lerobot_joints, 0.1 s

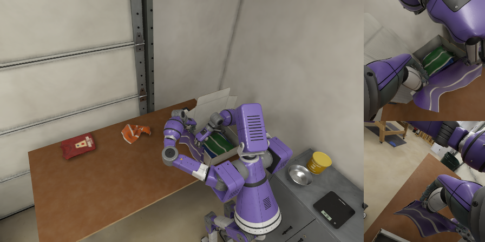R joints 116 22 -74 111 95 -68 0, 387 99 252, 0 -1 -100, 0 100 -1, 0, tips 13 46 121, 22 56 124, 4 57 125, -13 53 122. L joints 119 40 -78 84 116 -77 -46, 531 95 251, 0 0 -100, 1 100 0, 0, tips 16 -45 122, 23 -57 125, 2 -54 124, -13 -50 122. Torso joints 409. Base. Camera -298 755 1390, 58 -41 -70, -51 -86 8
{"right_j1.pos": 116.3, "right_j2.pos": 21.6, "right_j3.pos": -73.8, "right_j4.pos": 110.5, "right_j5.pos": 94.6, "right_j6.pos": -68.4, "right_j7.pos": -0.5, "right_grip.pos": 0, "right_thumb_x.pos": 12.6, "right_thumb_y.pos": 45.9, "right_thumb_z.pos": 120.8, "right_index_x.pos": 21.7, "right_index_y.pos": 55.7, "right_index_z.pos": 124.4, "right_middle_x.pos": 4.0, "right_middle_y.pos": 56.9, "right_middle_z.pos": 124.6, "right_ring_x.pos": -12.5, "right_ring_y.pos": 52.5, "right_ring_z.pos": 122.1, "left_j1.pos": 119.1, "left_j2.pos": 40.4, "left_j3.pos": -77.7, "left_j4.pos": 84.5, "left_j5.pos": 116.0, "left_j6.pos": -77.2, "left_j7.pos": -46.3, "left_grip.pos": 0, "left_thumb_x.pos": 16.1, "left_thumb_y.pos": -45.4, "left_thumb_z.pos": 121.8, "left_index_x.pos": 23.2, "left_index_y.pos": -57.5, "left_index_z.pos": 125.4, "left_middle_x.pos": 2.3, "left_middle_y.pos": -53.8, "left_middle_z.pos": 124.0, "left_ring_x.pos": -12.7, "left_ring_y.pos": -50.3, "left_ring_z.pos": 121.9, "t1.pos": 408.7, "forward.pos": 0.0, "left.pos": 0.0, "turn_left.pos": 0.0}

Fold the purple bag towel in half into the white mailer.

{"right_j1.pos": 115.3, "right_j2.pos": 25.4, "right_j3.pos": -72.9, "right_j4.pos": 112.8, "right_j5.pos": 95.7, "right_j6.pos": -69.1, "right_j7.pos": -2.2, "right_grip.pos": 0, "right_thumb_x.pos": 19.3, "right_thumb_y.pos": 73.5, "right_thumb_z.pos": 105.3, "right_index_x.pos": 19.5, "right_index_y.pos": 35.0, "right_index_z.pos": 114.3, "right_middle_x.pos": 4.1, "right_middle_y.pos": 46.8, "right_middle_z.pos": 119.3, "right_ring_x.pos": -12.5, "right_ring_y.pos": 52.8, "right_ring_z.pos": 121.9, "left_j1.pos": 118.9, "left_j2.pos": 37.7, "left_j3.pos": -77.8, "left_j4.pos": 84.3, "left_j5.pos": 114.8, "left_j6.pos": -75.9, "left_j7.pos": -44.2, "left_grip.pos": 0, "left_thumb_x.pos": 20.6, "left_thumb_y.pos": -75.8, "left_thumb_z.pos": 103.6, "left_index_x.pos": 19.2, "left_index_y.pos": -34.9, "left_index_z.pos": 114.7, "left_middle_x.pos": 4.2, "left_middle_y.pos": -44.1, "left_middle_z.pos": 119.0, "left_ring_x.pos": -12.7, "left_ring_y.pos": -50.2, "left_ring_z.pos": 121.9, "t1.pos": 408.7, "forward.pos": 0.0, "left.pos": 0.0, "turn_left.pos": 0.0}
